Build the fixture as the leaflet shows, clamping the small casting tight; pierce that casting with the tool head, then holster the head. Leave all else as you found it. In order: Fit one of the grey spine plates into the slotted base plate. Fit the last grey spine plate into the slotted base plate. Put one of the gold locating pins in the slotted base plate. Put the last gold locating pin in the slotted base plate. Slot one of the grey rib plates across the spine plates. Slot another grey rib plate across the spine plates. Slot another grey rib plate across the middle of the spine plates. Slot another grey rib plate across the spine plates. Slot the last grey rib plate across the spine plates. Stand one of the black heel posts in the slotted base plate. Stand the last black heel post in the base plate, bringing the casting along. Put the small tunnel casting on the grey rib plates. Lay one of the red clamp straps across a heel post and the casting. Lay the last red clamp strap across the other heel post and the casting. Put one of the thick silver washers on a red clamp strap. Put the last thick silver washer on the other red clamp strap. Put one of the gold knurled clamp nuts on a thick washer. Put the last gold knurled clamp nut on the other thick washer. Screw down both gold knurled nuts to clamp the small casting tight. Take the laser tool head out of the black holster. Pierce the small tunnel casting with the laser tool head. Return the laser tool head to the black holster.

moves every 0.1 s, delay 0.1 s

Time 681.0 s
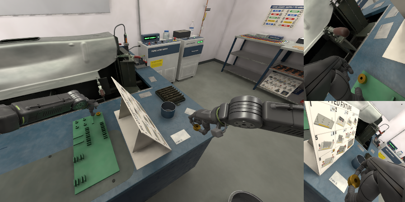C540 R547598324500600500451500587012t514521591i515556592m506537553r492536547l482535542e623545265 L412628379500600500515500401022t514485591i514436591m505463563r492466555l482467550e392557289 E500540

L499513511
L498519514
L498521514
L499520509
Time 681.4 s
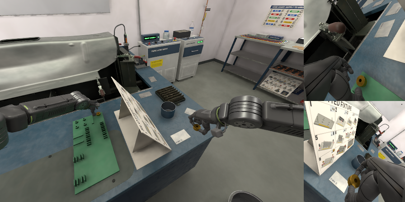C540 R547598324500600500451500587012t514521591i515556592m506537553r492536547l482535542e623545265 L412633383500600499514499401022t514485591i514436591m505463563r492466555l482467550e396560293 E500540

L499518505
L499517501
L500516500
L500511499
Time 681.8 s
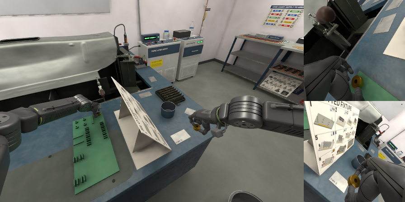C540 R547598324500600500451500587012t514521591i515556592m506537553r492536547l482535542e623545265 L412640384500600500514500401022t514485591i514436591m505463563r492466555l482467550e399564295 E500540

L500505499
hold
hold
Lt500497500i500503500
Lt500495500i500505500
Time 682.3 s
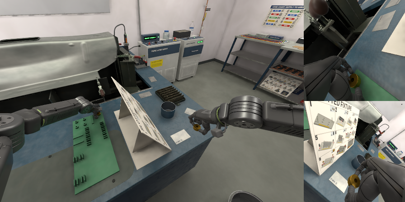C540 R547598324500600500451500587012t514521591i515556592m506537553r492536547l482535542e623545265 L412641385500600500514500401021t514484591i514437591m505463563r492466555l482467550e400565295 E500540

L500499498500499500500
Lt500497500i500505500
Li500505500
L500499499t501498499i501505500
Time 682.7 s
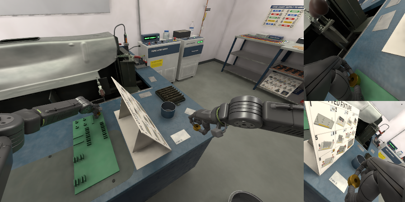C540 R547598324500600500451500587012t514521591i515556592m506537553r492536547l482535542e623545265 L412641384500600500515500401014t514480591i514443592m505463563r492466555l482467550e400565295 E500540

Lt500499500i500501500
Lt500499499i500502499m500500499
Lt500496499i501504498m500500497r500500497l500500498
Lt500496498
